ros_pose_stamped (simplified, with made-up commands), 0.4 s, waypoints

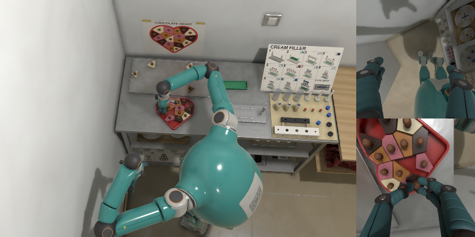R 440 -233 877, 1 -1 -100, -29 96 -1, 6, tips 0 -12 145, 12 12 146, -12 11 146. L 309 208 1023, 0 0 -100, 0 -100 0, 126, tips 0 75 145, 12 -74 147, -12 -74 147. Base. Camera -99 534 2661, 22 -38 -90, -86 -51 0
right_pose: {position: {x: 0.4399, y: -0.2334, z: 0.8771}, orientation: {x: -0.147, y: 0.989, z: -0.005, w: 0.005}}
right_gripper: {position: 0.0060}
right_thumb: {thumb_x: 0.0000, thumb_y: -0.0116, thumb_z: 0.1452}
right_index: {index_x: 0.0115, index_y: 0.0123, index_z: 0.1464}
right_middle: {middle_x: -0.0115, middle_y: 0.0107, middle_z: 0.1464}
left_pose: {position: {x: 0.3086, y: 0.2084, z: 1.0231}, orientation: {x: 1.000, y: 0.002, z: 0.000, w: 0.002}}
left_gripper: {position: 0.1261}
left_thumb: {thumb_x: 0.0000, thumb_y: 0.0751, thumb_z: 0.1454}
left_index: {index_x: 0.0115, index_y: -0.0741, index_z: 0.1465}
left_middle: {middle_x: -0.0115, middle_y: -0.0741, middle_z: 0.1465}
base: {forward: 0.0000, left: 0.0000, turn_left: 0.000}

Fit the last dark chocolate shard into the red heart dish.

right_pose: {position: {x: 0.4365, y: -0.2271, z: 0.8706}, orientation: {x: -0.141, y: 0.990, z: -0.002, w: 0.001}}
right_gripper: {position: 0.0000}
right_thumb: {thumb_x: 0.0000, thumb_y: -0.0028, thumb_z: 0.1414}
right_index: {index_x: 0.0115, index_y: 0.0047, index_z: 0.1437}
right_middle: {middle_x: -0.0115, middle_y: 0.0041, middle_z: 0.1438}
left_pose: {position: {x: 0.3086, y: 0.2082, z: 1.0231}, orientation: {x: 1.000, y: 0.002, z: 0.000, w: 0.002}}
base: {forward: -0.0001, left: -0.0001, turn_left: 0.000}
